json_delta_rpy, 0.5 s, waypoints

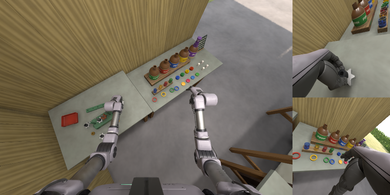R 514 -351 219, 0 0 -100, 100 0 0, 96, tips 15 -12 123, 26 105 124, 5 106 125, -16 106 122, -40 102 103. L 524 252 44, 0 0 -100, -100 7 0, 20, tips 15 -29 124, 22 -65 125, 5 -65 125, -12 -59 122, -31 -60 110. Base. Camera 216 0 954, 36 0 -93, 0 -100 0

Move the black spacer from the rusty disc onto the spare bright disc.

{"left": {"position": {"x": -0.5, "y": -0.5, "z": -7.7}, "rotation": {"roll": 0.0, "pitch": 0.0, "yaw": 2.0}, "grip": 0.06, "thumb": {"thumb_x": 1.1, "thumb_y": -8.6, "thumb_z": -2.1}, "index": {"index_x": 0.0, "index_y": 5.7, "index_z": -1.6}, "middle": {"middle_x": 0.0, "middle_y": 3.3, "middle_z": -1.2}, "ring": {"ring_x": -0.2, "ring_y": -0.4, "ring_z": 0.0}, "little": {"little_x": -0.2, "little_y": 0.1, "little_z": 0.0}}, "base": {"forward": -0.1, "left": -0.1, "turn_left": 0.0}}
